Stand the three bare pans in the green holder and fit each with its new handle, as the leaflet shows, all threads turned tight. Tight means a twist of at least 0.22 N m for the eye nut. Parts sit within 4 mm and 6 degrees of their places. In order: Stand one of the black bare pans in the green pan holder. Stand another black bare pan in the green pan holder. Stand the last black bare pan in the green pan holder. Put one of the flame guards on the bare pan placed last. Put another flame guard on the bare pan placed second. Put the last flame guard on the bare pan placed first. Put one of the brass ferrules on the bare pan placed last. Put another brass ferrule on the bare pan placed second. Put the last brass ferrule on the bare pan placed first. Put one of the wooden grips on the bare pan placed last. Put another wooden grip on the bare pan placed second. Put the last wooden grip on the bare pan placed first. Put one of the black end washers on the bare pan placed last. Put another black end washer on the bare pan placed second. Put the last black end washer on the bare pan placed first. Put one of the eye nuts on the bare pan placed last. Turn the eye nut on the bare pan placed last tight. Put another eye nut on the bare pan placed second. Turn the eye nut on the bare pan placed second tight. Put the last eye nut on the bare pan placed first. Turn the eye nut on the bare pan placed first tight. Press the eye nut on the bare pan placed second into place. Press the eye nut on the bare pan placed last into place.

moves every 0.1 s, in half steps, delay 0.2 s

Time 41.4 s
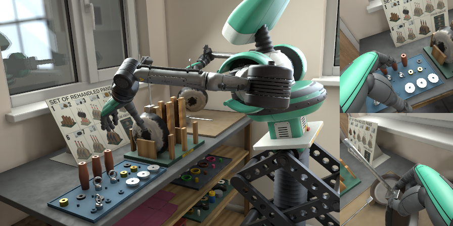C514 R526564684490572431401499513008t515529624i516560626m507545562r490543556l478541551e612537656 L465564474524591535583500445096t515512623i521394624m504394625r487393622l472396602e553531418

R496446476477522505500
R491442461482520505500t505530488
R485442443486518504500
R481444431489516505500
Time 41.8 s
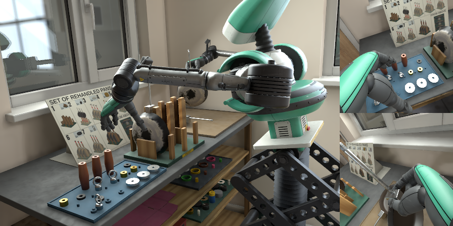C514 R525553682476557421404499529008t515529624i516560626m507545562r490543556l478541551e620538656 L465565474524591535583500445096t515512623i521394624m504394625r487393622l472396602e553531418

R480444422489516505500
R479448420489516505500
R477450420491516504500
R477448420493516504500
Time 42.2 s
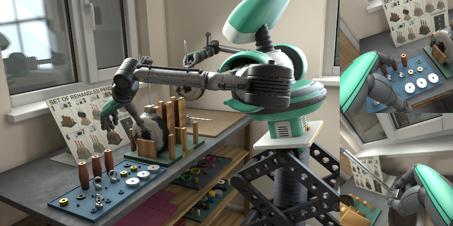C514 R521541668464549420409500541008t515529624i516560626m507545562r490543556l478541551e631537655 L465564474524591535583500445096t515512623i521394624m504394625r487393622l472396602e553531418

R477446420495514503500
R478448419497512502500
R476452415498508501500
R474454416
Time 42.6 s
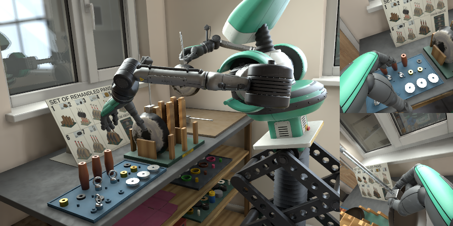C514 R515530651454544423414500551008t515529624i516560626m507545562r490543556l478541551e636536654 L465564474524591535583500445096t515512623i521394624m504394625r487393622l472396602e553531418

R473458415500502500500
R472462413
R471468411
R471470411e464468500 Le498500501
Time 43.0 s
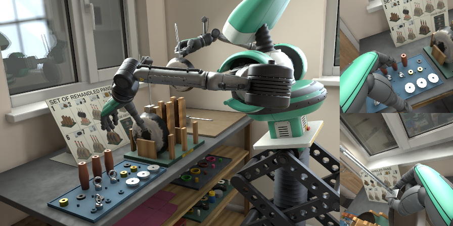C514 R509521634451543424416500554008t515529624i516560626m507545562r490543556l478541551e633532655 L465564474524591535583500445096t515512623i521394624m504394625r487393622l472396602e553531418

R473476410e463466498
R472480409e459464496
R472486409
R472488409
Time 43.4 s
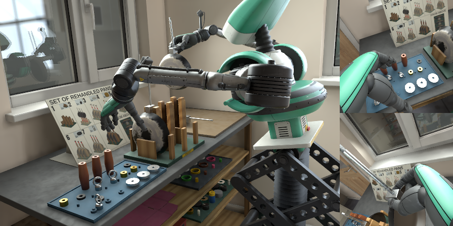C514 R503515615451544425416500555008t515529624i516560626m507545562r490543556l478541551e625526655 L465565474524591535583500445096t515512623i521394624m504394625r487393622l472396602e553531418

R471494407
R471494407e446460483
R473498410t506530488
R476498415
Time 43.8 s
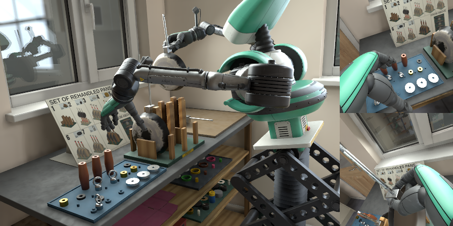C514 R496513596451544425416500555008t515529624i516560626m507545562r490543556l478541551e614519653 L465564474523591535583500445096t515512623i521394624m504394625r487393622l472396602e553530418

R477498424
R480498432e452472474
R482498443e460474476
R486498452499500498500
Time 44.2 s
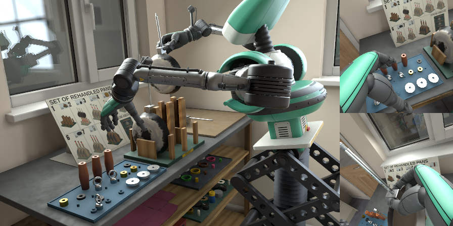C514 R490513578451544425416500555008t516529624i516560626m507545562r490543556l478541551e602512649 L465564474524591535583500445096t515512623i521394624m504394625r487393622l472396602e553531418

R489498464
R493500474
R495498482
R497498488
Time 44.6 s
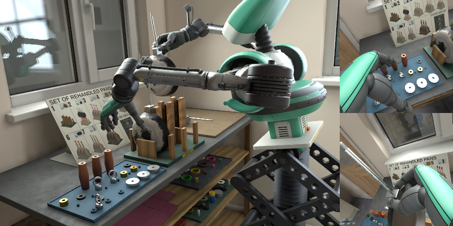C514 R487513567451544424416501555008t516529624i516560626m507545562r490543556l478541551e594508644 L465565474523591535583500445096t515512623i521394624m504394625r487393622l472396602e553531418

hold
R502498499
hold
hold
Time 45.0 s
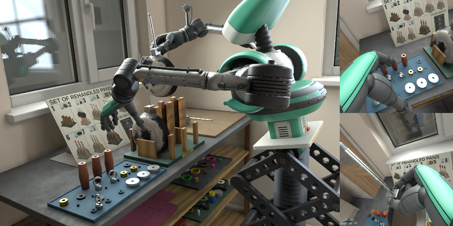C514 R486513564451544424416501555008t516529624i516560626m507545562r490543556l478541551e592507643 L465565474524591535583500445096t515512623i521394624m504394625r487393622l472396602e553531418

hold
hold
R499504496501500502500
R499512491502500503500
